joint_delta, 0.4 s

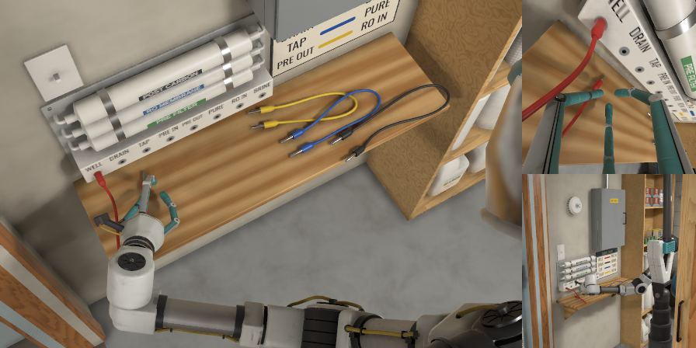R joints 29 -17 -53 67 -43 -89 142, 659 83 825, 71 -39 -58, -17 -90 40, 26, tips 0 -19 199, 17 10 200, -17 9 200. Torso joints 355. Base. Camera 61 162 2092, 37 -21 -90, -49 -87 0

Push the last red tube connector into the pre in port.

R528465478425519499542501i500500499m500500499 B500500500
